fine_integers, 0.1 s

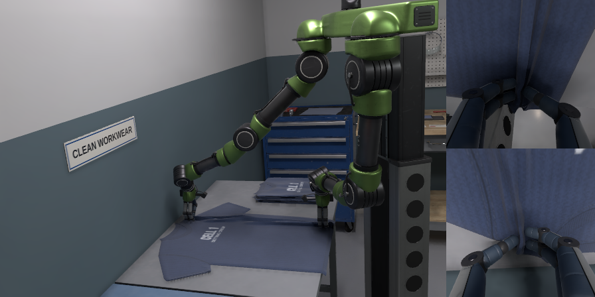R 571 -533 16, 2 -1 -100, 45 89 0, 10, tips 0 -12 140, 12 15 143, -12 15 144. L 52 -247 15, 0 0 -100, -45 -89 0, 10, tips 0 12 140, 12 -15 144, -12 -15 143. Base. Camera 707 1365 805, -16 -96 -25, -98 18 -9
57077,-53299,1589,7275,30339,-68,976,0,-1188,14046,1151,1516,14343,-1152,1479,14363,5248,-24651,1520,-30496,7335,1,1017,0,1236,14046,1151,-1505,14356,-1152,-1477,14345,0,0,0

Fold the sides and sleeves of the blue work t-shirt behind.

57046,-53283,1574,7272,30342,-82,1622,0,-1838,14343,1152,1813,14536,-1151,1833,14560,5223,-24639,1493,-30504,7338,3,1582,0,1834,14395,1151,-1804,14552,-1151,-1825,14540,-11,-2,-1
